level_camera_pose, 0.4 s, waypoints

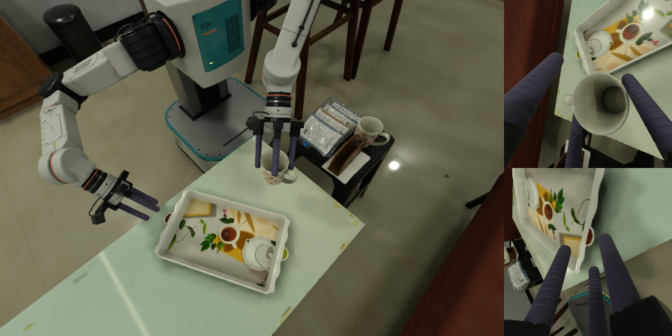R -328 662 252, 64 74 -20, -61 34 -72, 46. L 43 535 319, -6 68 -73, -84 36 41, 90. Camera 742, -3 86 51, 100 3 0
R418666313564574480439534428046 L511634330494568427416536541090

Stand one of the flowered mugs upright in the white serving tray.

L479644310483568428422536552081
